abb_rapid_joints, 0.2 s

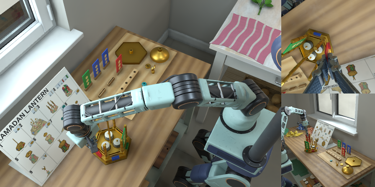R joints -56 51 -23 62 9 75 49, 489 395 175, 3 -18 -98, 19 97 -17, 3. Torso joints 343. Base. Camera 70 757 1242, 29 -51 -81, -87 -50 1
MoveAbsJ [-55.9,51.3,-22.6,61.8,8.9,75.2,48.8], vmax, fine, tool0;
g_MoveTo 2.6;
Set_torso [343.2];
Set_base [0.0,0.0,0.0];

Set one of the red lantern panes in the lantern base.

MoveAbsJ [-55.7,50.3,-22.6,65.4,8.7,72.6,47.9], vmax, fine, tool0;
g_MoveTo 0.0;
